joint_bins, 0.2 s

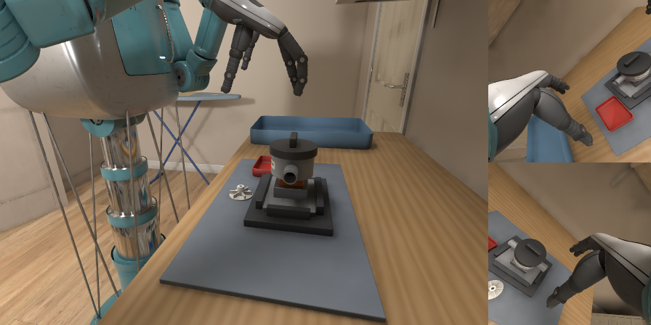R joints 36 38 -41 128 26 -97 52, 434 -182 261, 0 0 -100, 100 0 0, 96, tips 15 -12 123, 21 106 124, 4 106 125. L joints 19 -8 -24 131 -16 -115 14, 399 103 289, 0 0 -100, -100 0 0, 96, tips 15 12 123, 21 -106 124, 4 -106 125. Torso joints 475. Base. Camera 509 -624 298, -22 91 -35, 97 23 -2

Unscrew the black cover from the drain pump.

128 128 128 127 128 129 128 255 128 128 128 128 128 128 128 128 128 128 128 128 127 128 128 128 255 128 128 128 128 128 128 128 128 128 128 144 131 128
